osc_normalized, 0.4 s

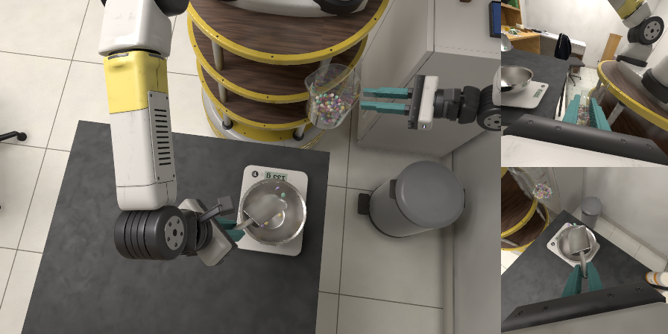R 723 -28 969, -16 38 -91, 66 73 18, 15. L 374 233 910, -12 -92 -36, -99 12 3, 22. Camera 807 10 1745, -27 -3 -96, -13 99 1

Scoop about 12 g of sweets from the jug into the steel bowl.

[-0.227, 0.050, 0.142, -0.296, 0.107, -0.109, 0.98, 0.072, -0.070, 0.070, 0.277, 0.276, -0.001, 0.99]
